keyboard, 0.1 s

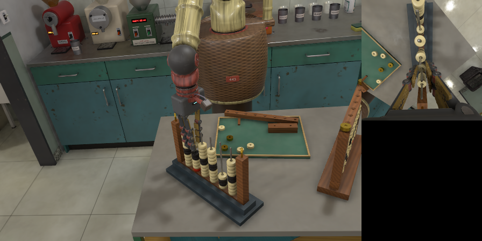R -34 611 817, 1 100 1, -76 1 -65, 24. Base. Camera 781, -7 54 84, 99 12 0

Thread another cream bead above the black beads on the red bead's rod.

> f7 w1 z10
